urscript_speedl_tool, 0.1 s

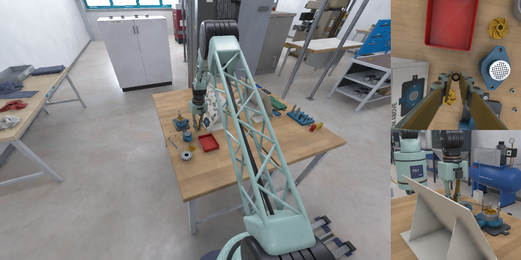R 21 799 924, 0 100 -1, -94 -1 -34, 19. Camera 858, 0 66 75, 100 0 0

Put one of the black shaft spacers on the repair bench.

speedl(in_tool([0.003, 0.006, 0.084, 0.00, 0.00, 0.00]), a=5)
rq_move(236)
